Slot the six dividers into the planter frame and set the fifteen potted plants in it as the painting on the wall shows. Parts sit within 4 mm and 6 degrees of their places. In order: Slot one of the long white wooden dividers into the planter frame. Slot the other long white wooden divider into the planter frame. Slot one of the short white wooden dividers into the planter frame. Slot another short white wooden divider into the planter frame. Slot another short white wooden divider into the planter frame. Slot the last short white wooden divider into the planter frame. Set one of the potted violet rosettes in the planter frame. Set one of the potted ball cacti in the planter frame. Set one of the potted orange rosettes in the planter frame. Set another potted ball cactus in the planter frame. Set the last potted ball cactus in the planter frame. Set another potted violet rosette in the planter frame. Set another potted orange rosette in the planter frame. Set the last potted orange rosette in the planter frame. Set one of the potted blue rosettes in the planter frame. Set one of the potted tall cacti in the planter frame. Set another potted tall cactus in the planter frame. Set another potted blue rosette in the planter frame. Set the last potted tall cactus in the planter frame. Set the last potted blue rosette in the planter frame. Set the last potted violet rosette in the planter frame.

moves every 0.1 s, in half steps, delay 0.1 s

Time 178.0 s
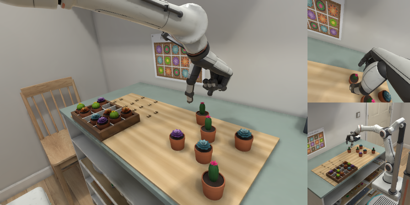C523 R539564397486597522587501548052t521516677i521617678m509562605r486558594l469555584e434480310

R502506499
hold
hold
hold
hold
hold
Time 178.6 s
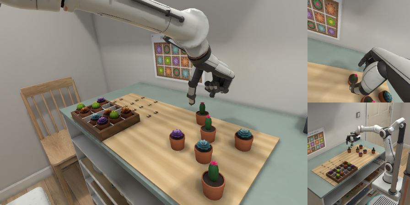C523 R540566397488597523588500548052t521516677i521617678m509562605r486558594l469555584e435480310

R497496499
hold
hold
hold
R497520499t500503500i500497500
R497542499t500505500i500495500
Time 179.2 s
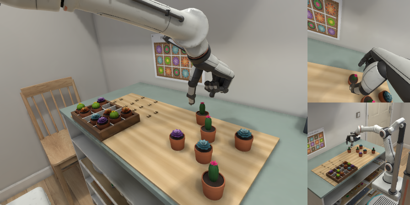C523 R540566397488597523588500548052t521516677i521616678m509562605r486558593l469555584e435480310

R497560499t500505500i500495500
R499562498500502500500t500504500i500495500
R499554496t500504500i500495500
R497538499t500504500i500495500
R497518499499500498500t500504500i500495500
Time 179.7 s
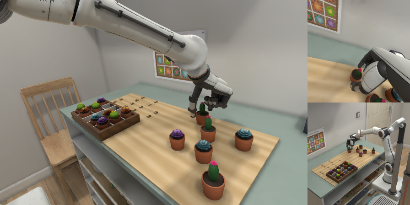C523 R540580397487597523588500547041t521523677i522608678m509562605r486558594l469555584e438482312

Rt500504500i500495500
Rt500505500i500495500
R499498498t500505500i500495500
Rt500505500i500495500
Rt500505500i500495500
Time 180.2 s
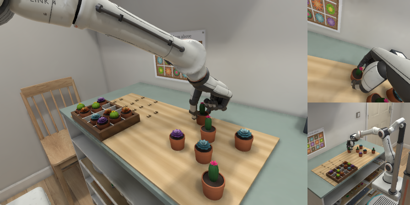C523 R540582397488597522588500547030t521530677i522601678m509562605r486558594l469555584e439482313

Rt500500499i500499500
Rt500504499i500496499m500500499r500500499l501500499
Rt500506499i500494499m500499495r500500496l501501496
hold
Rt500507499i500494499m500500495r500500496l501501496
R497494499t501507499m500500495r500500496l501501497
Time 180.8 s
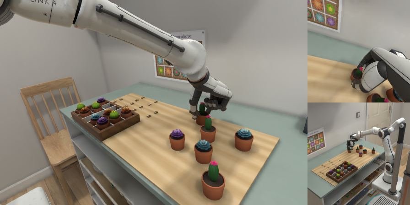C523 R540582397488597522588500547027t521531676i522599678m509561601r486558590l470556581e439482313

R494474500r500501496l500501497
R482452504500502500500m500500496r500501496l500501497
R453442512500508500500m500501496r500501496l500501497
R422446520500514500500
R401454527500516500500i501494499m500501498r500501497l500500498
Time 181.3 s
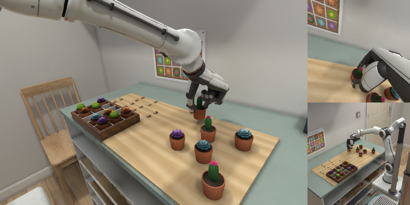C523 R535575398489597523589500545027t521532676i521599678m509562594r486558584l469558576e433479311

R394462530500516500500
R391468528498516501500
R389472529499518503500
R392476530499518503500
R390478531499516503500
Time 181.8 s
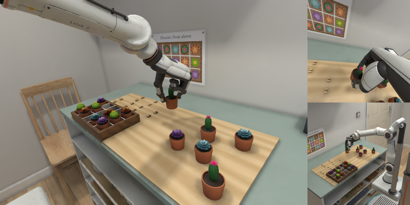C523 R508565406493597525596499530028t521532676i521599678m509563592r486559581l469558574e415474303

R389480529499516503500
R389482529499516503500
R390488531499518503500
R388492532499518503500
R390500531499516503500
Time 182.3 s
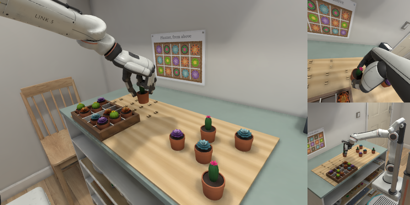C523 R479560414498597526599499513028t521532676i521599678m509563592r486559581l469558574e408473297

R394510530499514503500
R407526525499514503500
R429538520499510503500
R457544510499506504500
R480540505
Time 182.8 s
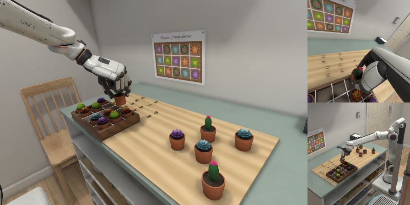C523 R454564422502597526600498498028t521532676i521599678m509563592r486559581l469558574e407474302

R494524500501500502500
R497508499t500506499r499501500
hold
hold
hold
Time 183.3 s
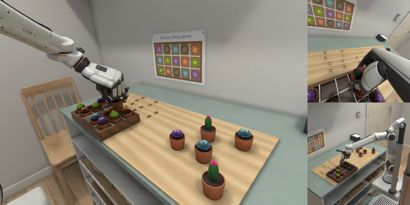C523 R451570423502597526600499497028t521532676i521599678m509563592r485560581l469558574e407474305

hold
R501498497
R503498497
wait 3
R501510497
R503526497
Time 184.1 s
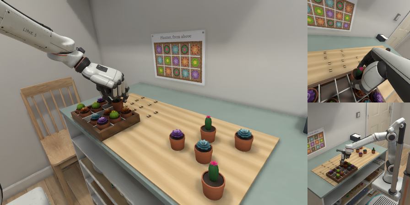C523 R452570422501597526600499497028t521532676i521599678m509563592r485560581l469558574e407474305

R503536497
R501536497
R499530498
R499522498
R501510497
